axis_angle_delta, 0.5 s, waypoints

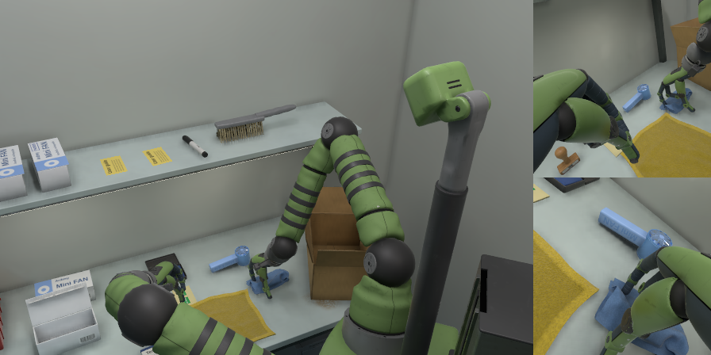R 464 -440 18, -4 4 -100, 79 -61 -6, 53, tips 15 -5 144, 15 92 143, 7 33 81. L 597 -149 211, -24 -36 -90, -26 92 -30, 5, tips 17 -27 146, 15 -60 144, 6 -33 82. Camera 14 813 1283, 28 -80 -53, -94 -34 1

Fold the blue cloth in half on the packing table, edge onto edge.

right position: 0.9 -0.8 -0.1; rotation: 0.54 0.83 -0.11 0.5; gripper: 5.3; thumb: 0.0 -0.1 0.0; index: 0.0 -0.1 0.1; middle: -0.1 0.1 0.0
left position: 0.0 0.0 0.0; rotation: -0.73 -0.13 0.67 0.4; gripper: 0.3; thumb: -0.1 0.5 -0.2; index: 0.0 0.1 0.0; middle: 0.0 -0.1 0.0
